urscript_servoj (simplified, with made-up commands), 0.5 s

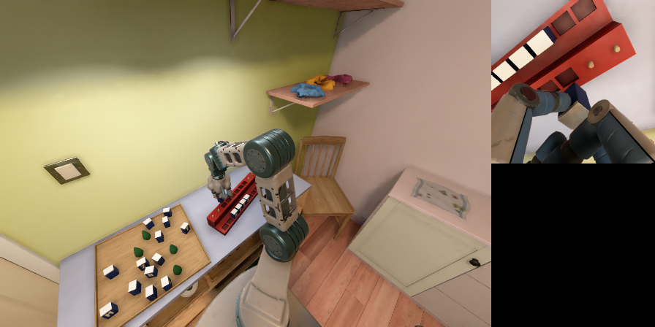R joints 63 -68 11 117 5 44 -26, 504 -142 946, 14 -6 -99, 88 46 10, 19, tips 0 -17 156, -23 0 98, 0 21 159, -21 0 125. Torso joints 591. Base. Camera 7 108 1576, 61 -50 -62, -64 -77 0
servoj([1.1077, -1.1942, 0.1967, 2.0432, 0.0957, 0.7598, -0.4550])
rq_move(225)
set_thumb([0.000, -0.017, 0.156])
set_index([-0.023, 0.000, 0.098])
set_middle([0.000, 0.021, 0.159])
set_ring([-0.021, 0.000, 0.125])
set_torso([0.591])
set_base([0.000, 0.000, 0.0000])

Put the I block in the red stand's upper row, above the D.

servoj([1.1458, -1.1072, 0.2428, 2.0263, 0.0812, 0.7157, -0.4022])
rq_move(248)
set_thumb([0.000, -0.010, 0.153])
set_middle([0.000, 0.011, 0.155])
set_ring([-0.021, 0.000, 0.124])
set_base([0.000, 0.000, 0.0002])
